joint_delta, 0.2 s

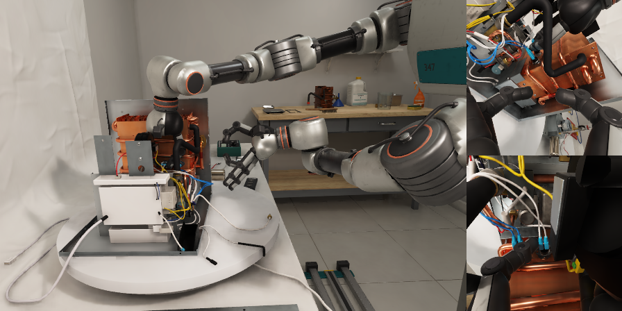R joints 75 11 -83 51 63 -85 43, 773 -194 251, 14 -17 -98, 99 -1 14, 11, tips 0 -16 145, 23 78 145, 0 13 147, -23 78 145. L joints 45 -5 -93 75 -36 -67 -119, 613 -192 279, 94 -28 -20, 0 -59 81, 27, tips 0 23 129, 23 -102 130, 0 -22 131, -23 -102 129. Torso joints 842. Base. Camera 662 613 475, -9 -96 -26, -99 10 -3

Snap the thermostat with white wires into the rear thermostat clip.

R499505500503500502494489t500507497i500500500m500489496r500500500 L500499500499500500500501t500500500i500501500m500500500r500500500 B500500500
